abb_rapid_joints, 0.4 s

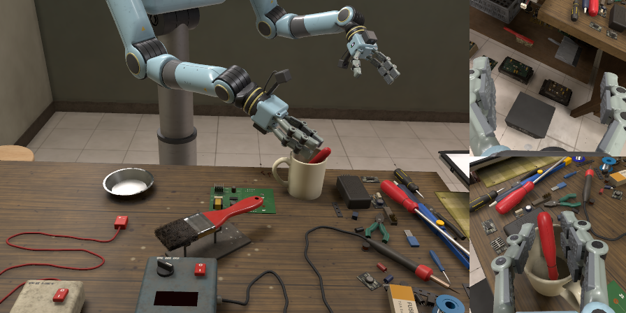R joints 19 -5 80 14 -32 158, 685 -163 119, 91 18 -37, 21 -98 4, 30. L joints 10 20 98 51 -54 -20, 590 255 142, 75 -44 -50, -40 -90 19, 104. Torso joints 638. Camera 1140 -873 567, -60 62 -50, 71 71 3
T_ROB_R: MoveAbsJ [18.7,-4.8,80.2,13.9,-32.4,158.0], vmax, fine, tool0;
T_ROB_R: g_MoveTo 29.6;
T_ROB_L: MoveAbsJ [10.2,20.2,97.7,50.6,-54.0,-20.5], vmax, fine, tool0;
T_ROB_L: g_MoveTo 104.0;
Set_torso [637.8];

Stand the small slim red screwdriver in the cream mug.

T_ROB_R: MoveAbsJ [11.7,-4.4,96.5,12.3,-41.5,160.6], vmax, fine, tool0;
T_ROB_L: MoveAbsJ [10.1,20.3,97.8,50.6,-54.0,-20.4], vmax, fine, tool0;
